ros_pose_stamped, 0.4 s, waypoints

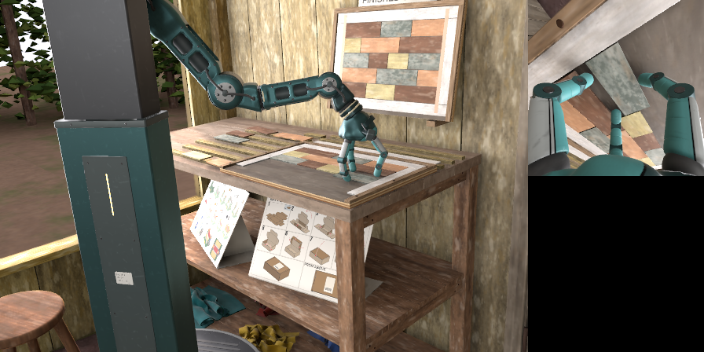R 209 -512 29, 1 -1 -100, 3 100 -1, 76, tips 0 -47 153, 40 23 153, -40 23 153. Base. Camera -1157 -704 452, 91 31 -29, 30 -95 -8
pose: {position: {x: 0.2093, y: -0.5119, z: 0.0291}, orientation: {x: 0.016, y: 1.000, z: -0.004, w: 0.008}}
gripper: {position: 0.0760}
thumb: {thumb_x: 0.0000, thumb_y: -0.0467, thumb_z: 0.1525}
index: {index_x: 0.0398, index_y: 0.0230, index_z: 0.1527}
middle: {middle_x: -0.0401, middle_y: 0.0231, middle_z: 0.1530}
base: {forward: 0.0000, left: 0.0000, turn_left: 0.000}

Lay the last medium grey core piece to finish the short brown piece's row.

pose: {position: {x: 0.2217, y: -0.5193, z: 0.0332}, orientation: {x: 0.016, y: 0.999, z: -0.028, w: 0.044}}
gripper: {position: 0.0766}
thumb: {thumb_x: 0.0000, thumb_y: -0.0474, thumb_z: 0.1526}
index: {index_x: 0.0402, index_y: 0.0230, index_z: 0.1527}
middle: {middle_x: -0.0403, middle_y: 0.0234, middle_z: 0.1530}
base: {forward: -0.0001, left: 0.0000, turn_left: 0.000}
